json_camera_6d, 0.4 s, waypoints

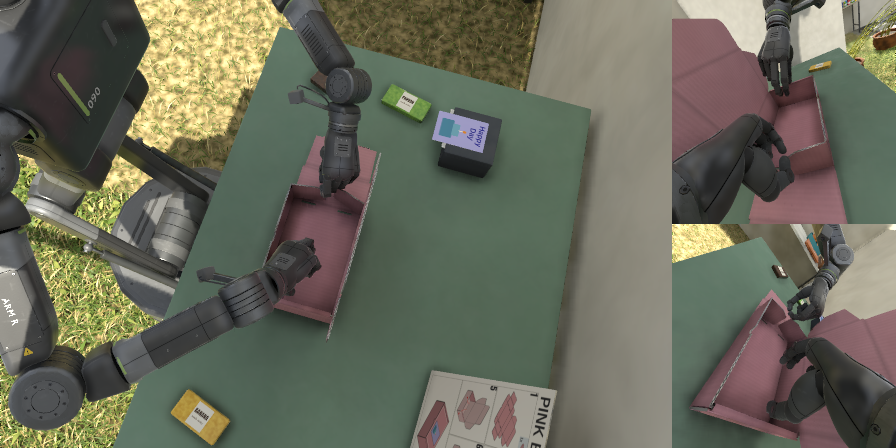R -74 96 1075, 22 37 90, 37 -89 28, 59, tips 15 9 124, 23 84 125, 6 84 125, -10 41 66, -22 39 59. L -28 -78 1169, -25 53 81, -10 -85 52, 0, tips 18 -36 105, 19 -56 109, 6 -45 63, -11 -43 56, -22 -41 51. Base. Camera 1153, 3 -33 -94
{"right": {"position": [-0.074, 0.096, 1.075], "rotation": [-0.902, -0.275, 0.332, 0.372, -0.886, 0.277], "gripper": 0.059, "thumb": [0.015, 0.009, 0.124], "index": [0.023, 0.084, 0.125], "middle": [0.006, 0.084, 0.125], "ring": [-0.010, 0.041, 0.066], "little": [-0.022, 0.039, 0.059]}, "left": {"position": [-0.028, -0.078, 1.169], "rotation": [-0.963, -0.052, -0.265, -0.097, -0.848, 0.521], "gripper": 0.000, "thumb": [0.018, -0.036, 0.105], "index": [0.019, -0.056, 0.109], "middle": [0.006, -0.045, 0.063], "ring": [-0.011, -0.043, 0.056], "little": [-0.022, -0.041, 0.051]}, "base": [0.000, 0.000, 0.000]}

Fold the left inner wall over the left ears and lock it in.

{"right": {"position": [-0.066, 0.083, 1.141], "rotation": [-0.880, -0.240, 0.409, 0.369, -0.889, 0.272], "gripper": 0.060, "thumb": [0.015, 0.010, 0.124], "index": [0.024, 0.083, 0.125], "middle": [0.006, 0.084, 0.125], "ring": [-0.010, 0.040, 0.065], "little": [-0.021, 0.039, 0.059]}, "left": {"position": [-0.009, -0.088, 1.154], "rotation": [-0.992, -0.120, -0.041, 0.084, -0.863, 0.498], "gripper": 0.029, "thumb": [0.016, -0.016, 0.108], "index": [0.016, -0.077, 0.108], "middle": [0.006, -0.043, 0.073], "ring": [-0.010, -0.040, 0.063], "little": [-0.021, -0.040, 0.056]}, "base": [0.000, 0.000, 0.000]}
